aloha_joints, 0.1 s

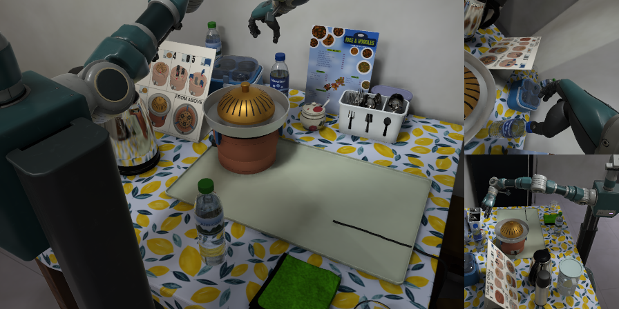R joints -34 116 -101 49 95 81 51, 165 -834 360, 14 -34 -93, 99 4 14, 54, tips 15 13 124, 24 81 126, 7 81 125, -10 40 65, -22 39 59. Torso joints 809. Base. Camera -560 183 845, 53 -60 -60, -77 -63 -4
[-0.589, 2.016, -1.758, 0.862, 1.651, 1.417, 0.890, 0.56, 0.015, 0.013, 0.124, 0.024, 0.081, 0.126, 0.007, 0.081, 0.125, -0.010, 0.040, 0.065, -0.022, 0.039, 0.059, 0.809, 0.000, 0.000, 0.000]

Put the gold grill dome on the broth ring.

done
